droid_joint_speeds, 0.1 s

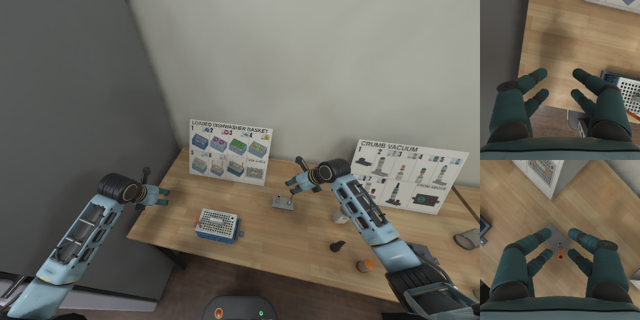R joints 16 32 -18 98 42 -76 76, 536 -227 340, 38 26 -89, 56 -83 0, 23, tips 19 -20 131, 19 20 131, -19 20 131, -19 -20 131. L joints -3 37 -4 118 31 -85 109, 460 316 355, 39 0 -92, 0 -100 0, 36, tips 19 26 131, 19 -26 131, -19 -26 131, -19 26 131. Torso joints 841. Base. Head 0 47. Camera 133 0 926, 68 0 -73, 0 -100 0

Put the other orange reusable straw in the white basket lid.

[0.00, 0.02, 0.01, 0.00, 0.02, 0.00, -0.01, 0.84, 0.000, 0.051, 0.000, 0.000, -0.061, 0.000, 0.000, -0.051, 0.000, 0.000, 0.051, 0.000, 0.00, 0.00, 0.00, 0.00, 0.00, 0.00, 0.00, 0.68, 0.000, 0.000, 0.000, 0.000, 0.000, 0.000, 0.000, 0.000, 0.000, 0.000, 0.000, 0.000, 0.000, 0.000, 0.000, 0.00, 0.00, 0.00]
